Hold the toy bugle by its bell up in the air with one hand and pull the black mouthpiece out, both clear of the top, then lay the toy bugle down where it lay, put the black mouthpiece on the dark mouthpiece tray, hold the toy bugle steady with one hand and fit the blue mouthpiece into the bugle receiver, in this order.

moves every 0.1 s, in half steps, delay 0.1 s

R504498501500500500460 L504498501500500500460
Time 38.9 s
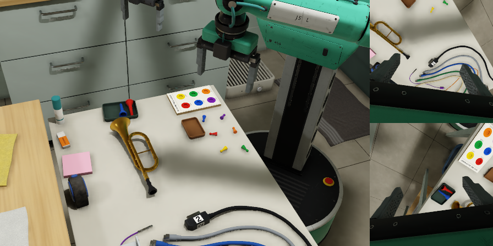C544 R476689557499600500587500451110e487610647 L531665458500600500587500451110e623622446

R500504492497504497460 L499506498503496503460
R498514477494508492460 L492516492508492508460
R491524461489512487460 L483530484513486514463
R489532446483516484462 L475542477517480516500
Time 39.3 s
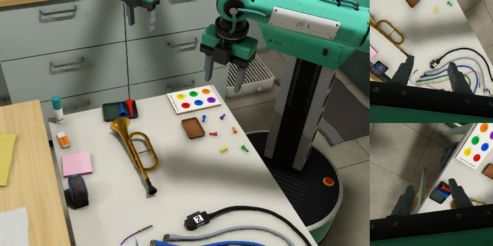C544 R475693552505600495584493447042e482614644 L528669456495600506590507456043e623627443

R486536439482520483500 L471548474518476519500
R486538439482520481500 L471546474519476521500
R488538439480520481500 L473546475519478521500
R487536437480522481500 L473544475519478521500e513550483
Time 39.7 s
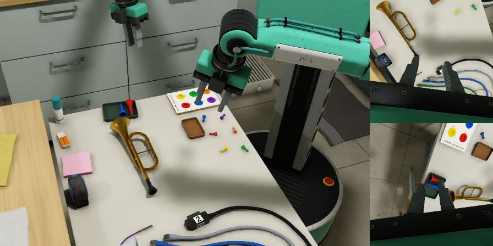C544 R471701538518596479573473437024e472627640 L521680450478596518593526475044e626639438

R485536436480522481500 L471544474519476521500
R484536438480520481500e466582481 L472544472519476521500
R487532445483518484500 L475540475516480518500
R491524454486514488500 L482532481513484515500
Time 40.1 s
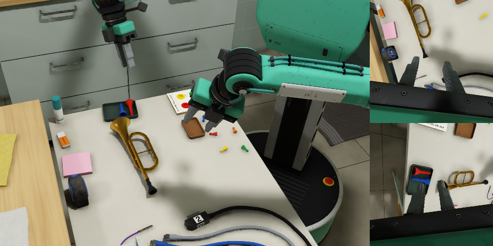C544 R467710525527589463557454432024e464644636 L514690445461588526591541496044e629650435

R493520463486512490500e484616496 L483526484513486514500
R491520463486514488500e492662490 L482528481513484514500
R488526450483518484500e499670477 L477536478515480516500
R483538442482520481500 L474542473518478519500
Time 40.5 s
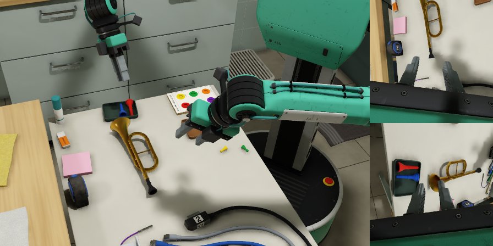C544 R464715515531581450544441432024e463674634 L509697440448580529585550513044e631659434

R485534436482520481500 L472544470519478521500
R486530441483518484500 L474540471518478521500
R489524454485516486500 L481532479515482516500
R493516471490512491500 L489518487510488511500
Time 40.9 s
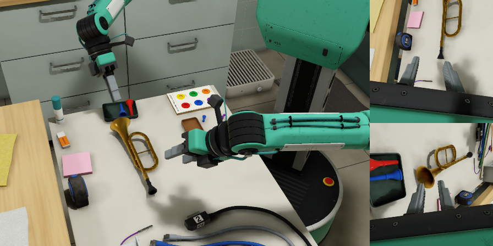C544 R460723502534569436526428435024e464693627 L503707434433568531574558533044e632671434

R497506489495506497500 L497506495505494505500
R500498498 L502500500
hold
hold
L502498500
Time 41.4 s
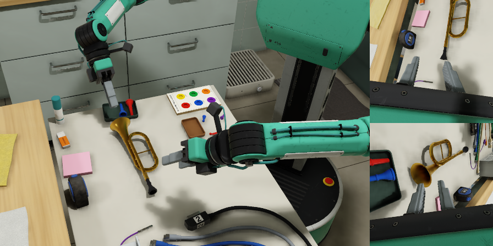C544 R459724500533567434523426436024e465695626 L502708433431566530572559536044e632673434

hold
R503494503
R505494503
hold
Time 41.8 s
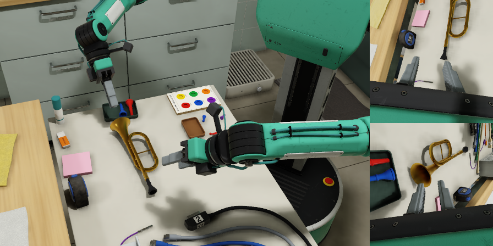C544 R460723500533567434523426436024e465695627 L502708433431566530572559536044e632673434

hold
R508508492
R515518481
R521528472
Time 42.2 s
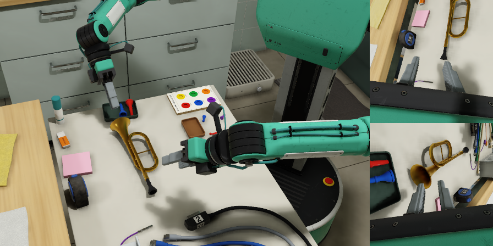C544 R461726498533567434523426436024e465698625 L502708433431566530572559536044e632673434

R522532468
R519528474
R515520479
R512514484
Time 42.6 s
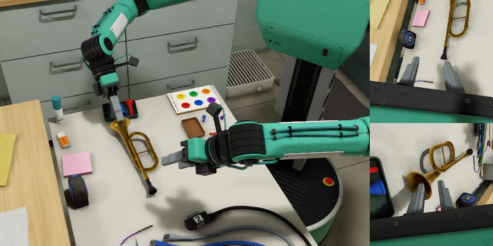C544 R464732492533567434523426436024e466704619 L502708433431566530572559536044e632673434

R509510490
R505504495
hold
hold
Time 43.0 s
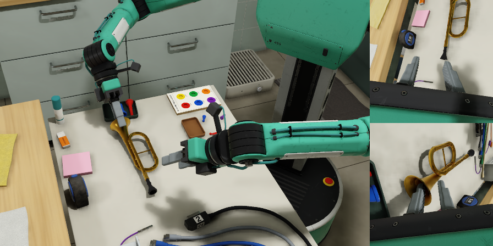C544 R465734490533567434523426436024e466706618 L502708433431566530572559536044e632673434

R501498502500500500476
hold
hold
hold
R504494501
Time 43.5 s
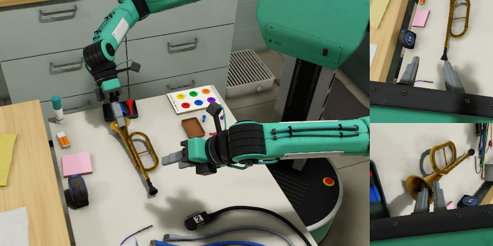C544 R465734490533567434523426436008e467706618 L502708433431566530572559536044e632673434

R504480501
R502462500
R502444500
R504430501
